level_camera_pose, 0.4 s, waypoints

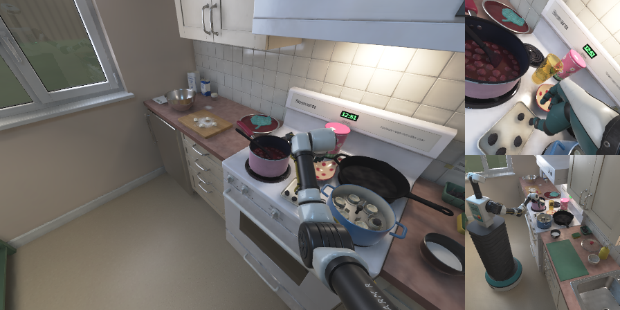R 316 514 580, 0 100 0, 45 0 89, 19, tips 15 23 124, 15 70 126, 6 43 74, -10 40 66, -22 39 60. Base. Head 2 38. Camera 1564, 0 62 79, 100 0 0
R579629395500600500545500589019t500500500i500500500m500500500r500500500l500500500 B500500500 E500500

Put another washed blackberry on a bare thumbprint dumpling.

R579657396500600500545500589019t500500501
